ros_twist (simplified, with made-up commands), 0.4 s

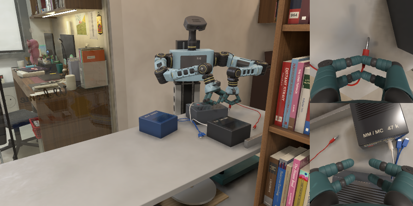R 622 26 129, 35 28 -89, 30 -94 -17, 26, tips 19 -21 109, 19 21 109, -19 21 109, -19 -21 109. L 399 196 49, 0 0 -100, -25 -97 0, 0, tips 19 5 110, 19 -6 110, -19 -7 109, -19 6 109. Base. Camera 1893 -429 559, -95 7 -30, 8 100 -2

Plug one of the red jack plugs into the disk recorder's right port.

right_twist: {linear: {x: 0.000, y: 0.000, z: 0.000}, angular: {x: 0.00, y: 0.00, z: 0.00}}
right_gripper: {position: 0.026}
right_thumb: {thumb_x: 0.000, thumb_y: 0.000, thumb_z: 0.000}
right_index: {index_x: 0.000, index_y: 0.000, index_z: 0.000}
right_middle: {middle_x: 0.000, middle_y: 0.000, middle_z: 0.000}
right_ring: {ring_x: 0.000, ring_y: 0.000, ring_z: 0.000}
left_twist: {linear: {x: 0.000, y: 0.001, z: -0.059}, angular: {x: 0.00, y: 0.00, z: 0.00}}
left_gripper: {position: 0.000}
left_thumb: {thumb_x: 0.000, thumb_y: 0.000, thumb_z: 0.000}
left_index: {index_x: 0.000, index_y: 0.000, index_z: 0.000}
left_middle: {middle_x: 0.000, middle_y: 0.000, middle_z: 0.000}
left_ring: {ring_x: 0.000, ring_y: 0.000, ring_z: 0.000}
cmd_vel: {linear: {x: 0.000, y: 0.000}, angular: {z: 0.000}}
